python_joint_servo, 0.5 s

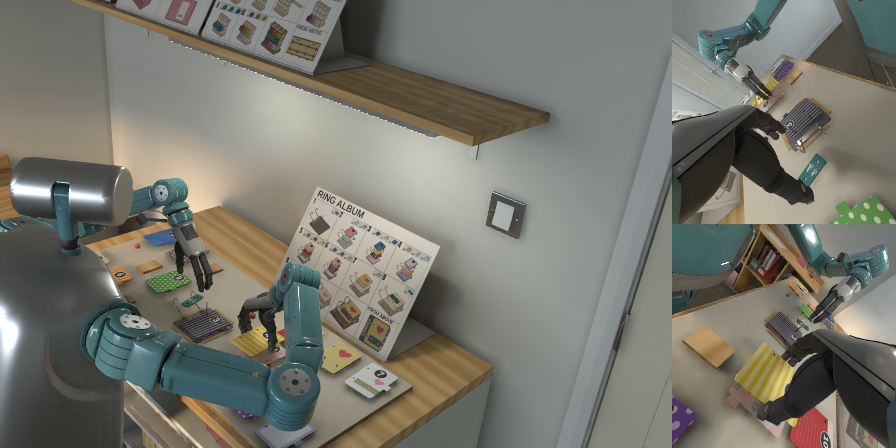R joints 86 57 -60 113 109 -77 -39, 464 -181 68, 0 1 -100, -3 100 1, 73, tips 15 2 124, 21 90 125, 4 90 125. L joints 82 39 -51 112 96 -83 -25, 474 98 87, 2 -2 -100, 2 100 -2, 89, tips 15 5 124, 21 -99 125, 4 -98 125. Torso joints 160. Base. Camera -363 -1175 1005, 65 62 -44, 71 -70 8
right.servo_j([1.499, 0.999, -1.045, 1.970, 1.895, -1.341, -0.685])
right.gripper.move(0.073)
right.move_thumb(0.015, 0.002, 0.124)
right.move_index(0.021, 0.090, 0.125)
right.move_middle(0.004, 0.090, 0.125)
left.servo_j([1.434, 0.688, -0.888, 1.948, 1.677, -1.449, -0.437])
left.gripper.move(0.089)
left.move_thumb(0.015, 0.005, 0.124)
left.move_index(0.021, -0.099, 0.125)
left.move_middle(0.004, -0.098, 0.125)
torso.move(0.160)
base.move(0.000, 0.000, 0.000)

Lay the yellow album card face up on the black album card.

right.servo_j([1.601, 0.694, -1.130, 2.023, 1.714, -1.274, -0.302])
right.gripper.move(0.058)
right.move_thumb(0.015, 0.007, 0.124)
right.move_index(0.021, 0.087, 0.126)
right.move_middle(0.004, 0.088, 0.125)
left.servo_j([1.398, 0.879, -0.806, 1.719, 1.834, -1.560, -0.827])
left.move_thumb(0.015, 0.004, 0.124)
